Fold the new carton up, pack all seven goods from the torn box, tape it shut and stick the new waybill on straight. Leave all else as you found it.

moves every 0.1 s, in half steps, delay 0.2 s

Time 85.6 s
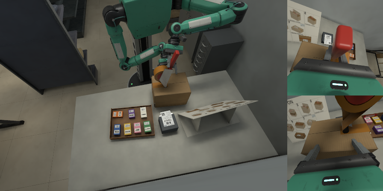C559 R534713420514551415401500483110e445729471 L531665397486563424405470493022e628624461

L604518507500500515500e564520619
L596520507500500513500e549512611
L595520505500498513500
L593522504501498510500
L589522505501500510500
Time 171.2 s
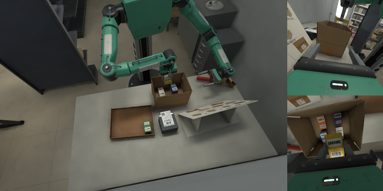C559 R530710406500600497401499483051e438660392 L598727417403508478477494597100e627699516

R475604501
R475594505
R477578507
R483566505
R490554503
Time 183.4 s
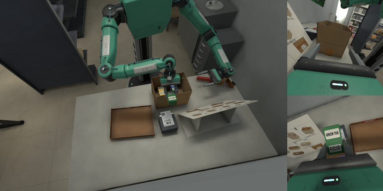C559 R532692364507587451400504492049e436663393 L598727417403508478477494597100e627699516

R533546619519490509500
R527548611517490509500
R524572574512494507500
R519600530
R518616505
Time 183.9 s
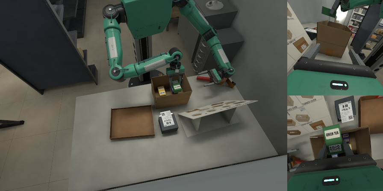C559 R542704393506594466401500484049e449672397 L598727417403508478477494597100e627699516

R517614501
R519606501
R520598498
R519584494
R512570492
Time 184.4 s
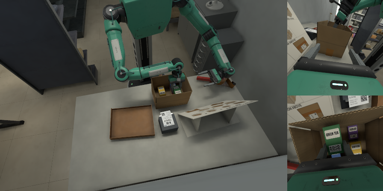C559 R548732397505595468401499483049e453683404 L597727417403508478477494597100e627699516

R505558496
R499548498
R498528501
R496508501
hold
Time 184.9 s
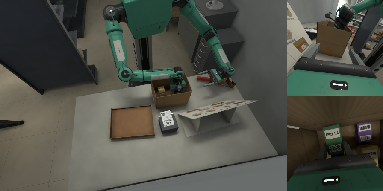C559 R551751396505595468401499483049e456689409 L598727417403508478477494597100e627699516

hold
R498498501
hold
R498498501499500498510 L501482510513498502500
R498498501499500498509 L505456525538492508500
R496480501500500500500 L509438539555486511460
R497446503 L508438541562484511500
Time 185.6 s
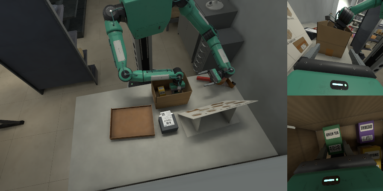C559 R551752396505595468401500483049e456690409 L598727417403508478477493597100e627699517

R490418503 L504442536562486511500
R478404504 L500446529562486513500
R468396505 L499452523562486513500
R470390503 L496458522562486513500
R473386500 L494464521562484513500
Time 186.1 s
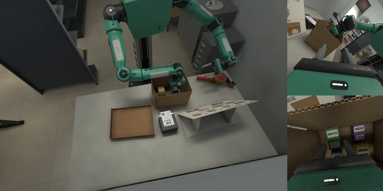C559 R549738396506595468401500483058e453685405 L600711426405512470469440574060e638686533

R475384499 L492470517562484511500
R489390483 L489474514562486511500
R512402455502500499500 L488478508562486511500
R510412455513498494540 L484486503562486513500
R481406485527496486540e468460478 L484492501562486513500
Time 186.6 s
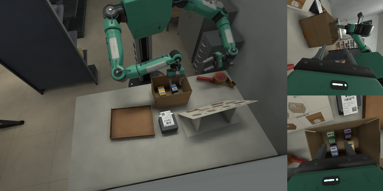C559 R544709395506594468401500483058e450674398 L598703431408520466471408526060e645673540

R440416522538496480540e423472481 L479494498562486511500
R410442549542496479529e396500495 L475498495562486511500
R397484555537496483500 L474506491562484511500
R397526547526496488500 L476514488562484511500
R404562535515498494500 L476520484564486510500
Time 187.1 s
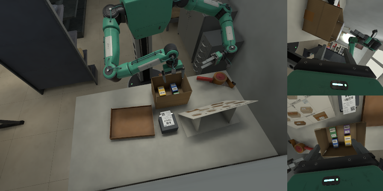C559 R536689394518598492403516482110e438666394 L594701430409528468482407469060e648666538

R415586523 L473524479562486513500
R439576512 L472528475562486511500
R468538505 L469534474562486511500
R490510503 L470540469564484510500
L469546465562484511500
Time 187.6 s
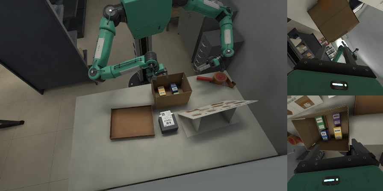C559 R514703402524597504404524483110e411676402 L588707425410535474498437422060e648668530

L466550462562486511500
L463556461562486511500
L472544469548488509500
L485522484526494503500
hold
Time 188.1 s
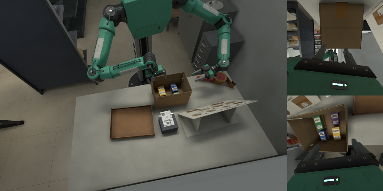C559 R513704402524597504404524483110e410677403 L580720415409537483514489402060e644674514

L499498502
hold
R499518502 L494498500
R501554502 L483498499
R501572504500502500500 L472498498
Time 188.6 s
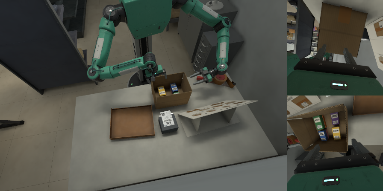C559 R513704402524597504404524483110e410677403 L578723413409537485517501401060e642675510

R506566505 L466498498
R514542504 L463496496
R523518506 L465498496
R529502508 L465500496
R529498508 L462502497
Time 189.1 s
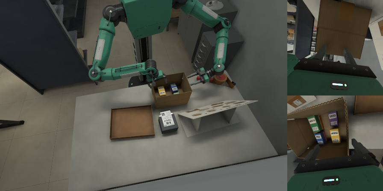C559 R514719402524597504404524484110e410682406 L572723412409538485517500401060e641677508

R529500508 L459504495
R531502507 L461508495
R531506507 L463512496
R531508507 L466516498
R529512506 L468518497
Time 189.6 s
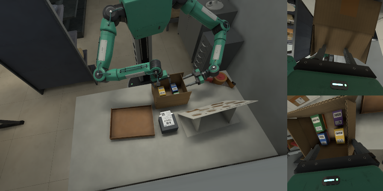C559 R522720404523597504404523484110e418684405 L563724411409538485517500401060e639679505

R527514507 L470522498
R523516506 L472524498
R520518504500500500500 L475526499
R518522505499500504500 L477526499
R518526505498500509500 L481526499
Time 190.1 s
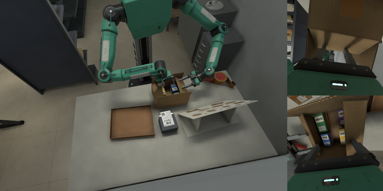C559 R529724405523597503404523484110e424686405 L557729410409538485517500401060e636682502

R516530504498500513500 L487526500
R514534504498500515500 L492524500
R511536503497500518500 L494520502
R509538503497500518500
R505534503498500515500 L501508502
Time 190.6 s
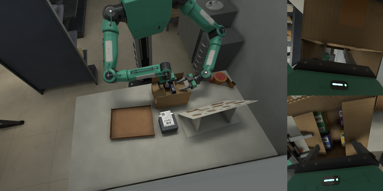C559 R532730406514599502402514484110e433687405 L553734409408537485517500401060e633686500

R501530502499500511500
R501520502499500504500 L518498505
L553484511
L584474515
R499502502500500500500 L591470513
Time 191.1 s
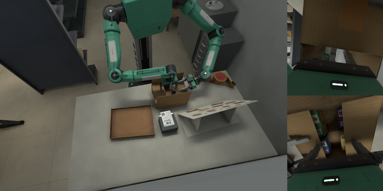C559 R534739406500600500401500484110e441688405 L553736409408537485517500401060e633686501

L575468494500500500470
L554462463
L533456434
L517454418
L511452409
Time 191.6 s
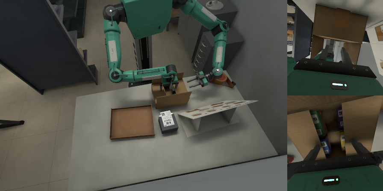C559 R534739406499600500401499484110e441688405 L573729408409537484517500401031e638680504

L510450405
L508460427
L502480466
hold
hold
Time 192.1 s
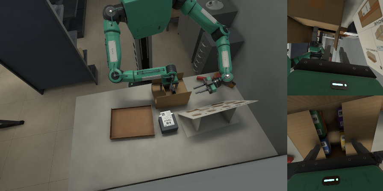C559 R534739406499600500401499484110e441688405 L577717386408537485517500401030e632676485

hold
hold
L496498501
hold
L496500501
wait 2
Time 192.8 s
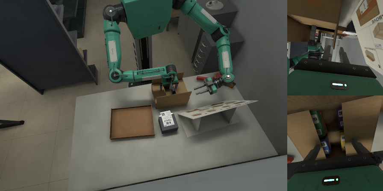C559 R534739406499600500401499484110e441688405 L578717385409537484517500401030e632676484

L498498501
L487502498
L467508495500502500500
L452514493
L450516494
L453516495
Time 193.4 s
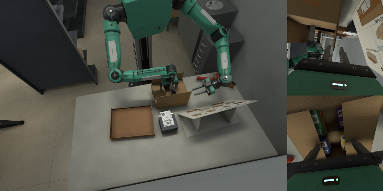C559 R534739406499600500401499484110e441688405 L573719384408537485516500401030e631677483

L455516495
L465510496500500500470
L483504499
L496500501
hold
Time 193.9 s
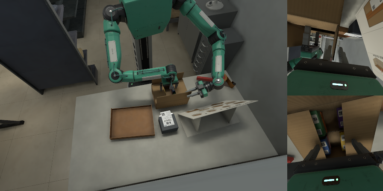C559 R534739406499600500401499484110e441688405 L563723382408537485516501401013e627680480

L499498502493500498500
R499502502 L498500507484500496500
L498500513474500495500
L497502518465500494500
L496504520460500493500
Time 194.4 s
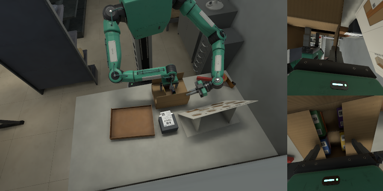C559 R534739406499600500401499484110e441688405 L563723383409537483516494401003e627681481

L496506522458498494500
L496508522456498492500
L496510522454500493500
L496512520454500493500
L496514520454500493500
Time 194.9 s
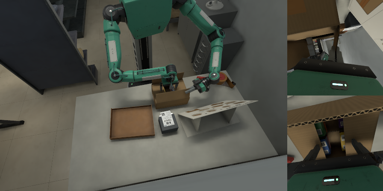C559 R534739406499600500401499484110e441688405 L562724388411534470514460410003e630685492

R499480502 L495516518454500493500
R499440502 L496516516455498495500
R499410502 L496518516455498495500
R498398501 L496520514454500493500
R497408505495494497500e503446468 L496520514457500494500
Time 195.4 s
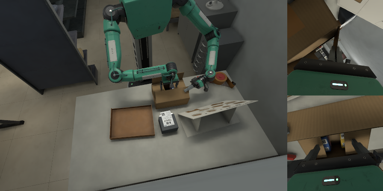C559 R534731406500600500401500484110e442686404 L561727393413526459511428432003e629693504

R498426513490488495500e497446470 L497520511458498494500
R496448522481480491500e494460479 L497518509463498494500
R497470532473472487500 L496516507467498495500
R497482538468466484500 L497514505472498496500
R498484542466464483500 L497510503478498496500
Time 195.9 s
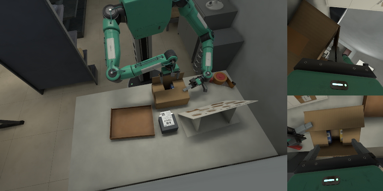C559 R534712409505599490404502473110e442675398 L561732396414515451506408461003e622703512

R498486542466464483500 L496506501487498498500
R500486542466464483500
R499492540468466484500 L498502501
R500504535473470487500
R499528523481480491500
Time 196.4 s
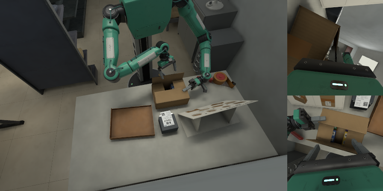C559 R535709420527590466418503443110e438672396 L561734397414510450504404473003e618707514

R500554513490490495500
R497554505
R496530501
R498506501
R499500502
